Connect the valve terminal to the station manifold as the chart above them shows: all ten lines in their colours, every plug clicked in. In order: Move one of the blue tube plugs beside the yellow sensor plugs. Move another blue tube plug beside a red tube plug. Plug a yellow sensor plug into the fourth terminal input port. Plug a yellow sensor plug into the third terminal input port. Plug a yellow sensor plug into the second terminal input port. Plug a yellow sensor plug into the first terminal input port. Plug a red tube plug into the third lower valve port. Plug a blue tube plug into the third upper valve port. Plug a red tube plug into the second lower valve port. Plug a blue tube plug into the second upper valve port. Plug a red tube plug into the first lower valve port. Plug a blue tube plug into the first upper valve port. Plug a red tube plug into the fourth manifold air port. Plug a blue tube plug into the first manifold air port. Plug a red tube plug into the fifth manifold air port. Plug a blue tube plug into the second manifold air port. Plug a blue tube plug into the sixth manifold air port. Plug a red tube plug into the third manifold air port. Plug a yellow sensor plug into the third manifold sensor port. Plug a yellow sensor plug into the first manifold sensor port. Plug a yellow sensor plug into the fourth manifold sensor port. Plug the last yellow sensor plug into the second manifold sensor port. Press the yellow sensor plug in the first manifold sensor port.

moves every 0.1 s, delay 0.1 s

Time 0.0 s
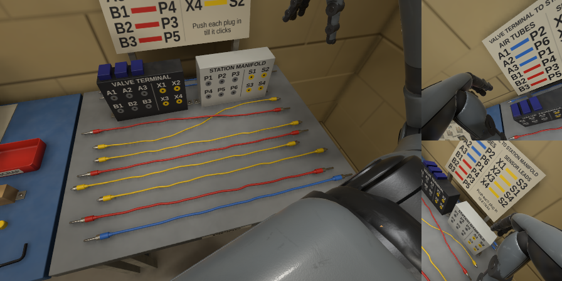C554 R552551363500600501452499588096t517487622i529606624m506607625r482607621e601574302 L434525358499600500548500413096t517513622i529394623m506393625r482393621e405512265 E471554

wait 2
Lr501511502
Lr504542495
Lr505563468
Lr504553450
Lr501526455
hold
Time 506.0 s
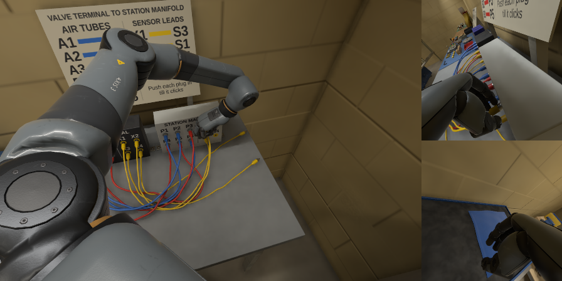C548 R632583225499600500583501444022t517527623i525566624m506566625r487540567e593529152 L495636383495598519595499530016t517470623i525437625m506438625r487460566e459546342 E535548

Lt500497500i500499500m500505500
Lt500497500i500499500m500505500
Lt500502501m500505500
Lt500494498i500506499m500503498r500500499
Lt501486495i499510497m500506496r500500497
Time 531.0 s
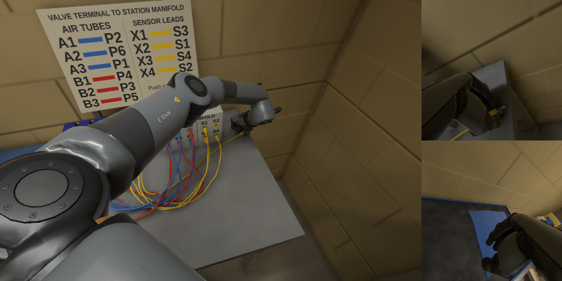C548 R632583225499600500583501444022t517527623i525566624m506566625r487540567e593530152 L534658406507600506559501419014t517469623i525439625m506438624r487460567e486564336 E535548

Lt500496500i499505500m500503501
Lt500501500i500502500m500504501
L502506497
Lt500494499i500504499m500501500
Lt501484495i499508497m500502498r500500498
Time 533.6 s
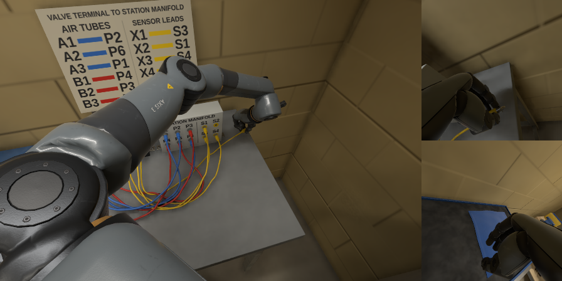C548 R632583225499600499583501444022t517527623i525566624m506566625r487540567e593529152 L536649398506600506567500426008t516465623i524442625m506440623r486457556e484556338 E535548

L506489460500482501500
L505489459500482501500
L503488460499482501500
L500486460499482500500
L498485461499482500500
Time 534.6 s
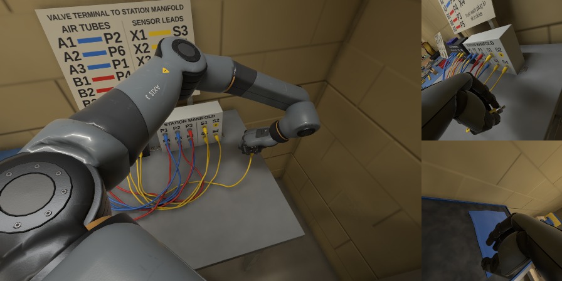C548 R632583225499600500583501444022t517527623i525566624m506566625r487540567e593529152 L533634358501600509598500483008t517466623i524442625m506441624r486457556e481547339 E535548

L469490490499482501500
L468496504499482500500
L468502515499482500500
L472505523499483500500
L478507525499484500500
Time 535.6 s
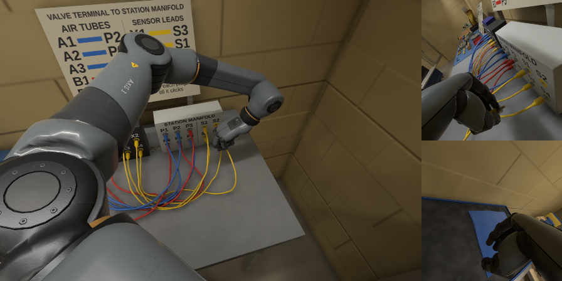C548 R632583225499600500583501444022t517527623i525566624m506566625r487540567e593529152 L511634367497600508595501531008t517466623i524442625m506441624r486457556e467548342 E535548

L500500500500500499500
hold
hold
L499500504
L497500509
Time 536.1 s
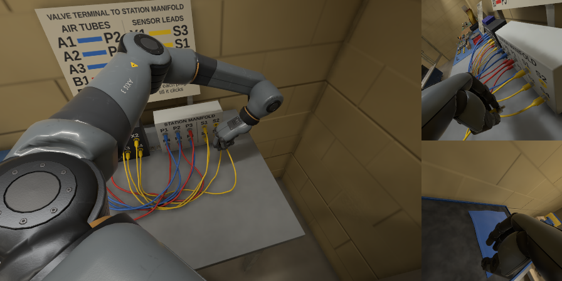C548 R632583225499600500583501444022t517527623i525566624m506566625r487540567e593529152 L511634367497600508595500531008t517466623i524442625m506441624r486457556e467548342 E535548

L495500517500501500500
L493500524500502500500
L492500528500502500500
L491500529500502500500
L492499526
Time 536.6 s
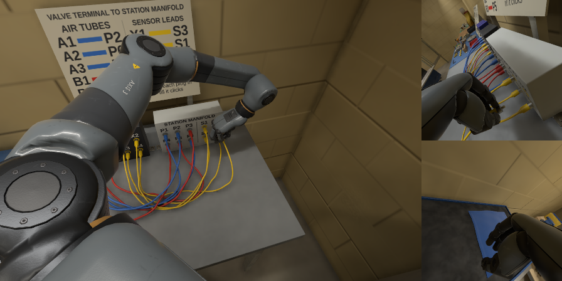C548 R632583225499600500583501444022t517527623i525566624m506566625r487540567e593529152 L508634378497600507596500529008t517466623i524442625m506441624r486457556e468549342 E535548

L494499521
L496500515501501500500
L497500510
L498500506
L499500504
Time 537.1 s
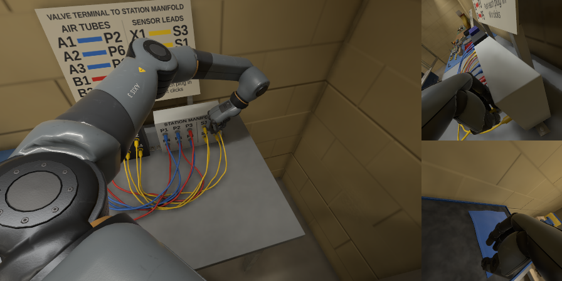C548 R632583225499600500583501444022t517527623i525566624m506566625r487540567e593530152 L505634387497600508596500528008t517465623i525442625m506441623r486457556e470550342 E535548

hold
L500500502
hold
hold
L499500504t503485495i499510497m500506498
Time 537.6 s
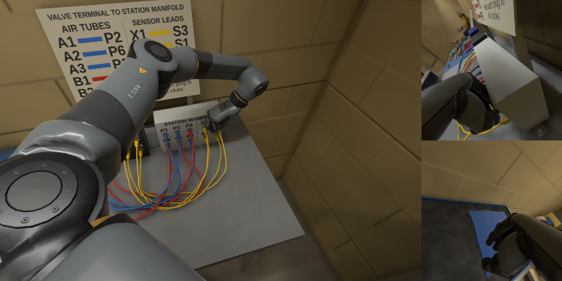C548 R632583225499600500583501444022t517527623i525566624m506566625r487540567e593530152 L505633388497600508596500528007t516465623i525442625m506441623r486457556e470550342 E535548

L499500506t501495499i500504499m500502499
L499500506t500501500i500499500m500499500
L499501504501500500500t500501500m500499500
L502504497507499501500t501502500i500498500m500498500
L504506489512497502500t501502500i500498500m500497500
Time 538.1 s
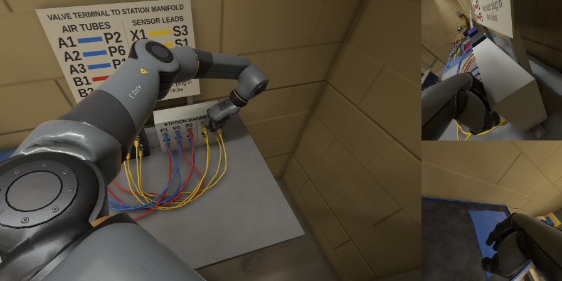C548 R632583225499600500583501444022t517527623i525566624m506566625r487540567e593529152 L505634389497600509596500528011t516467623i525440625m506440624r486457556e470550342 E535548

L504504490t500504500i500496500m500496500
L502500495503499501500m500496500
Lt500502500i500496499m500499500r500501502
Li500498499r500501505
L499501501m500500501r500501505
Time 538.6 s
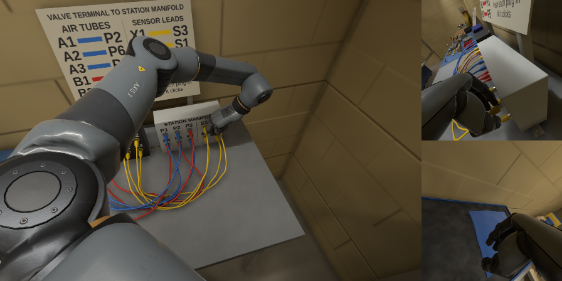C548 R632583225499600500583501444022t517527623i525566624m506566625r487540567e593530152 L506635386495598520595499530019t516471623i525435625m506436624r486457557e470549342 E535548

Lr500501505
Lt500495500i500504500m500504500r500502507
Lm500505500
Lm500505500
Lt500496500i500504500m500504500r500500501
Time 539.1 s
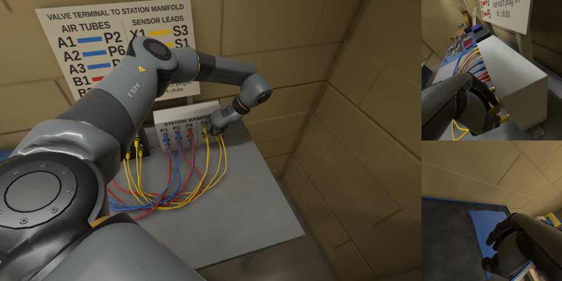C548 R632583225499600500583501444022t517527623i525566624m506566625r487540567e593530152 L506635386495598519595499530012t516467623i525438624m506439624r487460567e470549342 E535548

Lt500496500i500504500m500505500
Lt500501500i500499500m500505500
Lt501495498i500502499m500502499r500500499
Lt502486495i500506498m500504497r500500497
Lt503478492i499510497m500508495
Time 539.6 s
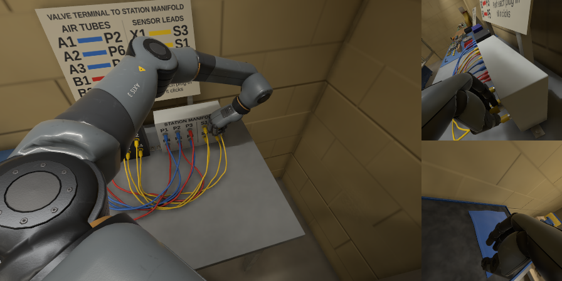C548 R632583225499600500583501444022t517527623i525566624m506566625r487540567e593529152 L506635386495598519595499530008t517466623i525439624m506443625r487460566e470549342 E535548

Lt503478492i499510497m500509495r500500497
Lr500500497
Li499510496r500500497
Lm500510495r500500497
Li499511496r500500497
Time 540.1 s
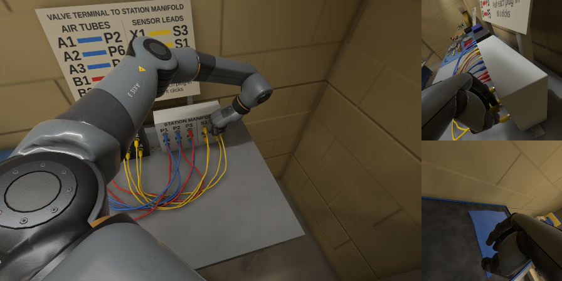C548 R632583225499600500583501444022t517527623i525566624m506566625r487540567e593529152 L506635386495598519595499530007t516464623i525440624m506443624r487460561e470549342 E535548

L500499501497499499500
L500498502492497498500r500499497
L500498504492497498500
L500499505
L499499507499500499500r500499499
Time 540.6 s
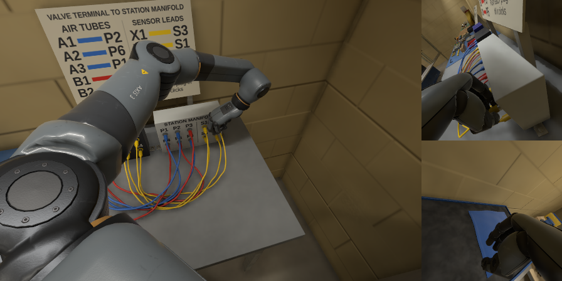C548 R632583225499600500583501444022t517527623i525566624m506566625r487540567e593530152 L507634387496599510594500533007t516464623i525440624m506443624r487459558e471551342 E535548

L498500509
L498500510
L499500511
L499501511
L499502511
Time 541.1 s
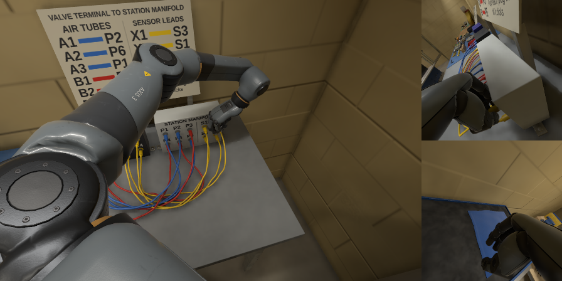C548 R632583225499600500583501444022t517527623i525566624m506566625r487540567e593530153 L507634389497600509594500533006t516463623i525439624m506442624r487458557e472552342 E535548

L498502511
L496501511
hold
L498500509
L499499506
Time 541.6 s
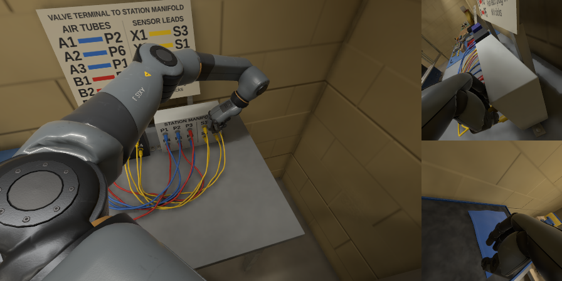C548 R632583225499600500583501444022t517527623i525566624m506566625r487540567e593530153 L506634389497600509594500533006t515463623i525439624m506442624r487458557e472552342 E535548

L499500504
L499500502
L500500499
L500500498
hold
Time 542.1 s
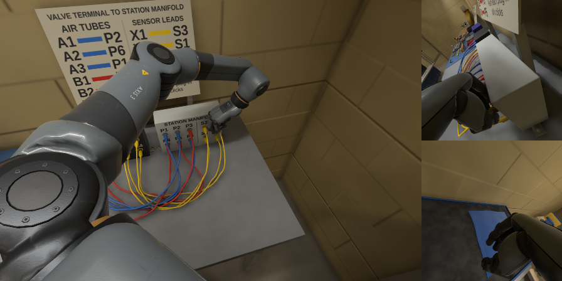C548 R632583225499600499583501444022t517527623i525566624m506566625r487540567e593529152 L506634387497599510594499533006t516463623i525439624m506442624r487458557e471551341 E535548

L500500499
hold
hold
Lt503483494i499510497m500509496r500499500
Lt502493497i500504498m500502498r500501504
Lt501505500i500497500m500495500r500500507
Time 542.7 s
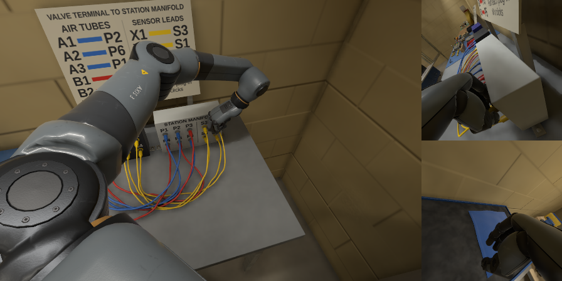C548 R632583225499600499583501444022t517527623i525566624m506566625r487540567e593529152 L506634388497599510594499533006t516463623i525439624m506442624r487458557e471551341 E535548

Lt500509501i500495500m500492500r500500507
Lt500509501i500495501m500492501r500500506
Lm500495501r500501504
Lt500502500i500499500m500499500
Lr500501501
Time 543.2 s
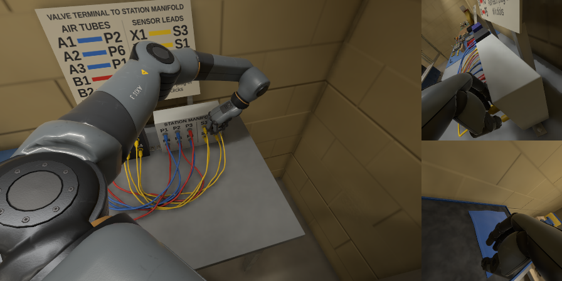C548 R632583225499600500583501444022t517527623i525566624m506566625r487540567e593530152 L506634387497599510594499533023t517473624i525434625m506433625r487459567e471551342 E535548

L500499500
L500497499
L500492498
L500485496
L496483494
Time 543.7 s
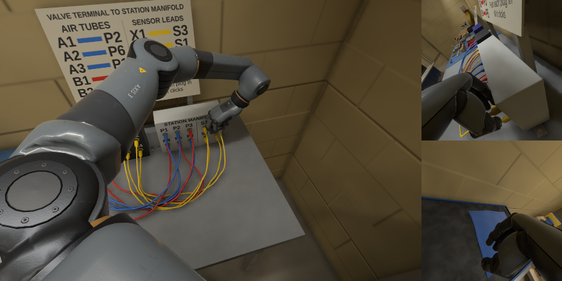C548 R632583225499600500583501444022t517527623i525566624m506566625r487540567e593529152 L506631386497599510594499533022t517473623i525434625m506434624r487460567e469549342 E535548

L488486493500501500500
L481491493
L476495494500502500500
L478502496
L485507499499501500500
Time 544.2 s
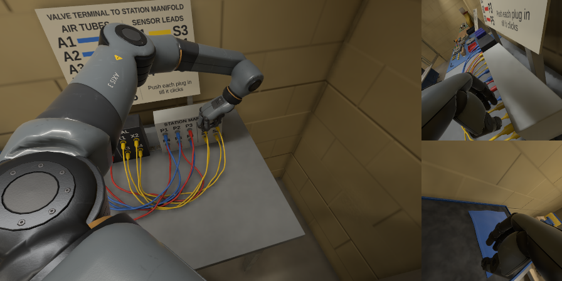C548 R632583225499600500583501444022t517527623i525566624m506566625r487540567e593530152 L497627383498599511595499531022t517473623i525434625m506434624r487460567e458543342 E535548

L493512501
L497514503
L499513503
L500510502
L499506502
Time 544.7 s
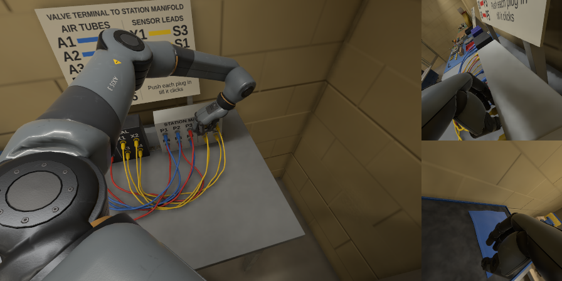C548 R632583225499600500583501444022t517527623i525566624m506566625r487540567e593529152 L495633384498600510595499530022t517473623i525434625m506434624r487460567e458547342 E535548

L499502501
hold
hold
Lt500495500i500505500m500505500
hold
Lm500505500
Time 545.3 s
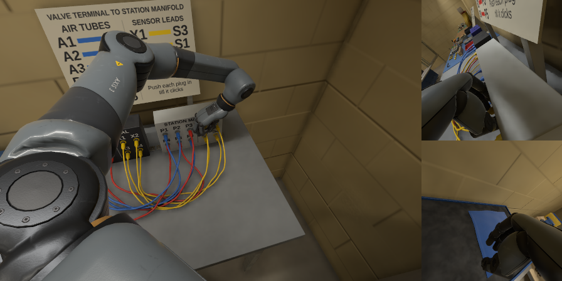C548 R632583225499600500583501444022t517527623i525566624m506566625r487540567e593529152 L495634385498599510595499530016t517470623i525437625m506437625r487460567e459547342 E535548

Lt500496500i500500499m500505500
Lt500496500i500499500m500505500
Lt500496500m500501500
Lt501500500m500501500
Lt501492498i500504499m500505498r500500499
Lt502485495i499508498m500509496r500500497
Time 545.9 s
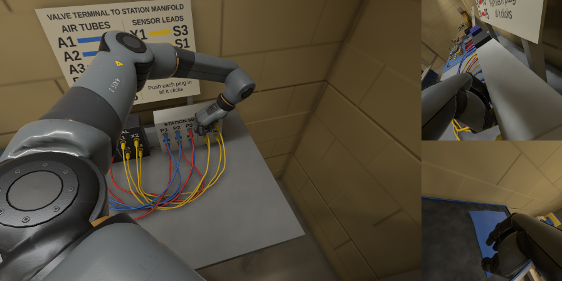C548 R632583225499600500583501444022t517527623i525566624m506566625r487540567e593530152 L495634385498599510595499530011t517466624i525436625m506440625r487460567e458547342 E535548

Lt502479492i499510497m500512494
Lt502482493m500511495r500500497
Lt502486495i500506498m500509496r500500497
Lr500500497
Lr500500497
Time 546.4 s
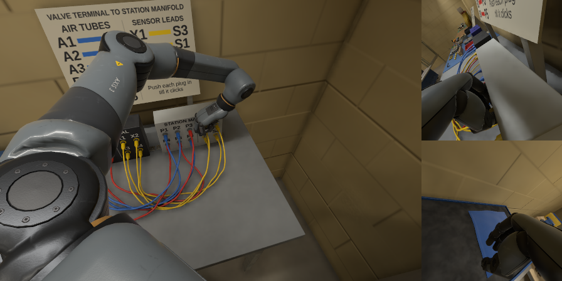C548 R632583225499600500583501444022t517527623i525566624m506566625r487540567e593529152 L495634385498599510595499530007t517464623i525439624m506441625r487460562e459547342 E535548

Lr500500497
hold
L500500501r500499497
L500500503
L500500505t502485495i499507498
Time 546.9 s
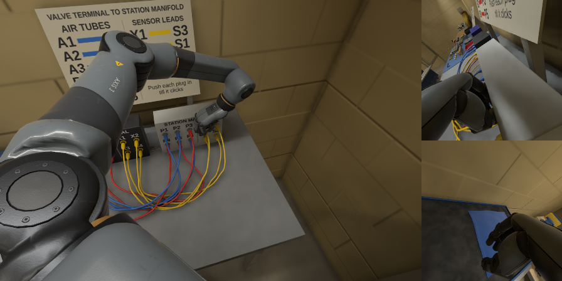C548 R632583225499600500583501444022t517527623i525566624m506566625r487540567e593530152 L495634385498600510595499530007t517464623i525439624m506441625r487459558e459547342 E535548

L499500507t502483494i499508498m500510496r500499499
L499500507t502481493i499509497m500511495
L498500507t503480492i499510497m500512495r500499499
Lt503480492
hold
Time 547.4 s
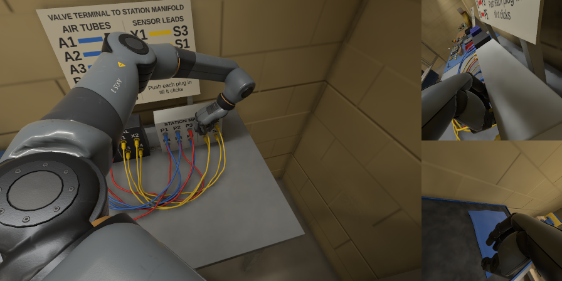C548 R632583225499600500583501444022t517527623i525566624m506566625r487540567e593530153 L495634386498600509595500530007t516463623i525439624m506441625r486458556e459548343 E535548

L499501505
L500501502
L500501499
L501501498
hold
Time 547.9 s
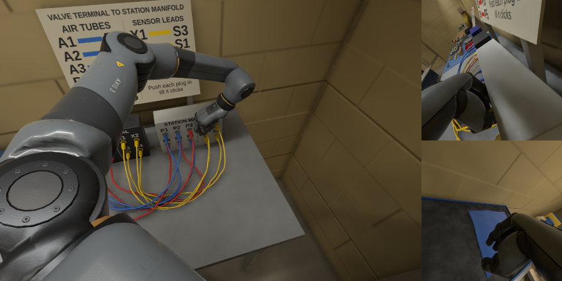C548 R632583225499600500583501444022t517527623i525566624m506566625r487540567e593529152 L495634385498599510595499530007t516463623i525439624m506441625r486457556e459547342 E535548

L501500498t503482493i499509497
Lt503480492i499510496m500513494
hold
hold
Lt502482493i499509497m500511495r500500501
Lt501493497i500503499m500503497r500501504
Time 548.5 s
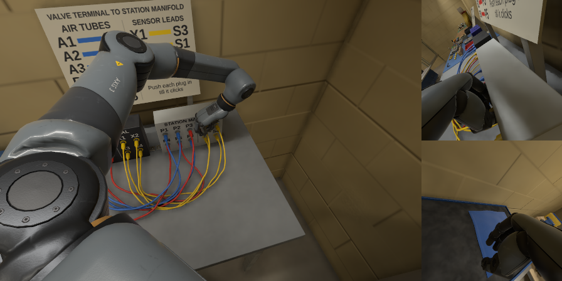C548 R632583225499600499583501444022t517527623i525566624m506566625r487540567e593529152 L495634385498599510595499530007t517463623i525439624m506442625r486457556e459547342 E535548

Lt500505500i500497500m500495499r500503507
Lt500509501i500495501m500493500r500501506
Lt500509501i500495500m500492500r500500506
Lm500495500r500500504
Lt500502500i500499500m500499500
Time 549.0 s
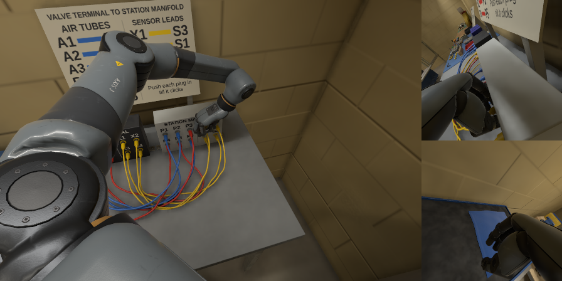C548 R632583225499600500583501444022t517527623i525566624m506566625r487540567e593530152 L495634384498599510595499530023t517472624i525434624m506433624r487459565e459547342 E535548

hold
L500499500r500500501
L500497499
L501492495500501500500
L502486491500502500500
L502480486500504501500
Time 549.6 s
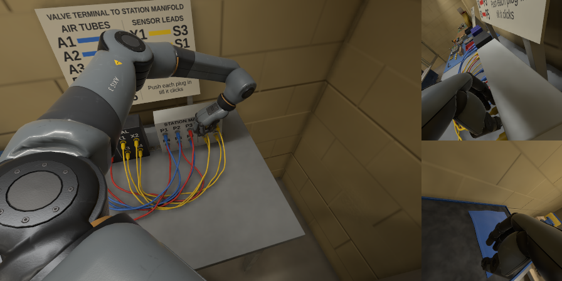C548 R632583225499600499583501444022t517527623i525566624m506566625r487540567e593529152 L495632383498600510596499529023t517473624i525434625m506434625r487460567e457545342 E535548

L503476481499508501500
L502473477499513501500e488477497
L500472475498516501500
L496471476498518501500
L491471477498518501500
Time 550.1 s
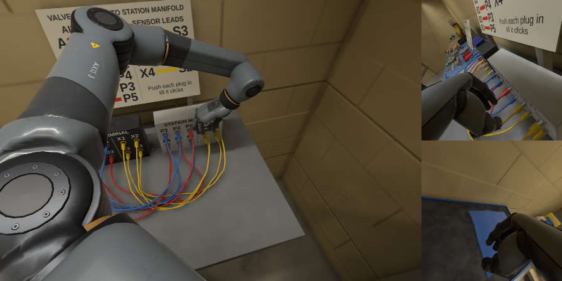C548 R632583225499600500583501444022t517527623i525566624m506566625r487540567e593529152 L496619372498600509600501508023t517473624i525434625m506434625r487460567e449534340 E535548

L485471480498518501500
L481472483497518501500
L476474487497517501500
L472476491498517501500
L470478494498518501500
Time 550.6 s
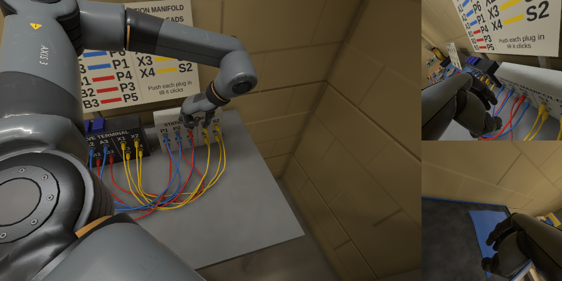C548 R632583225499600499583501444022t517527623i525566624m506566625r487540567e593529152 L486604362500600505597501474023t517473624i525434625m506434625r487460567e430525332 E535548

L468480497498518501500
L467482499498517502500
L467484501499516502500
L472488502499514501500
L481492502499510501500
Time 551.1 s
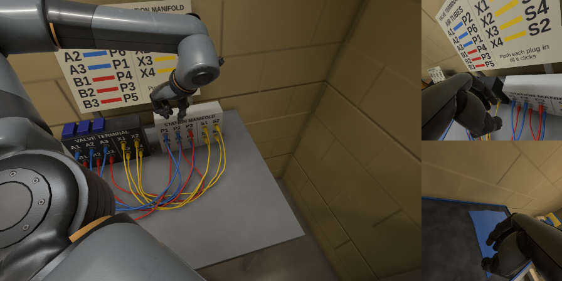C548 R632583225499600500583501444022t517527623i525566624m506566625r487540567e593529152 L469594361499600502584502445023t517473624i525434625m506434625r487460567e409525316 E535548

L489496501499505501500
L496498501
hold
L501500500500500500500
hold
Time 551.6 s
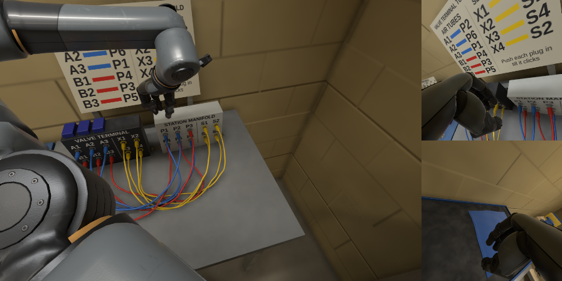C548 R632583225499600500583501444022t517527623i525566624m506566625r487540567e593529152 L465592361499600501579502439023t517473624i525434625m506434625r487460567e406525313 E535548

hold
hold
hold
hold
hold
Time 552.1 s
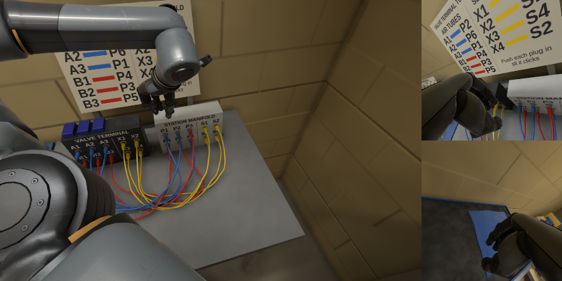C548 R632583225499600500583501444022t517527623i525566624m506566625r487540567e593529152 L465592361499600501579501439023t517473624i525434625m506434625r487460567e406525313 E535548

hold
hold
hold
hold
hold
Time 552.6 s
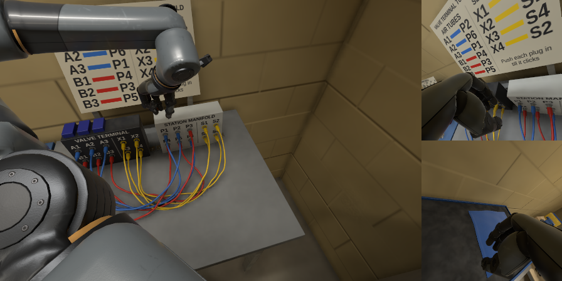C548 R632583225499600500583501444022t517527623i525566624m506566625r487540567e593529152 L465592361499600501579501439023t517473624i525434625m506434625r487460567e406525313 E535548

done
